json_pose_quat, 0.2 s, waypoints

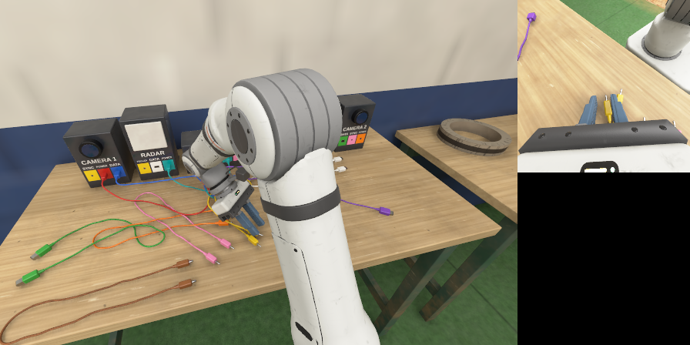R 420 54 27, -41 -52 -75, -81 59 3, 24. Base. Head -12 38. Camera 7 132 529, 78 -16 -61, -20 -98 0
{"arm": {"position": [0.420, 0.054, 0.027], "rotation": [0.321, 0.427, -0.832, 0.149], "gripper": 0.024}, "base": [0.000, 0.000, 0.000], "head": [-0.202, 0.659]}

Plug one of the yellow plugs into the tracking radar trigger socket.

{"arm": {"position": [0.420, 0.053, 0.025], "rotation": [0.313, 0.425, -0.836, 0.150], "gripper": 0.025}, "base": [0.000, 0.000, -0.001], "head": [-0.201, 0.659]}
